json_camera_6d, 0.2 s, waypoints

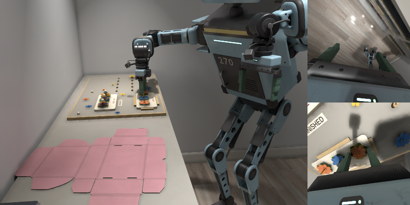R -57 -64 1511, 3 94 33, 21 -33 92, 49. L 331 -33 906, 2 94 33, -55 -26 79, 110. Base. Camera 491, -2 -94 -33
{"right": {"position": [-0.057, -0.064, 1.511], "rotation": [-0.978, -0.038, 0.204, 0.205, -0.327, 0.923], "gripper": 0.049}, "left": {"position": [0.331, -0.033, 0.906], "rotation": [-0.833, 0.202, -0.515, -0.553, -0.263, 0.791], "gripper": 0.110}, "base": [0.000, 0.000, 0.000]}

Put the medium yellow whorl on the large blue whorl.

{"right": {"position": [-0.059, -0.086, 1.508], "rotation": [-0.978, -0.037, 0.205, 0.205, -0.327, 0.922], "gripper": 0.052}, "left": {"position": [0.331, -0.033, 0.906], "rotation": [-0.833, 0.202, -0.515, -0.553, -0.263, 0.791], "gripper": 0.110}, "base": [0.000, 0.000, 0.000]}
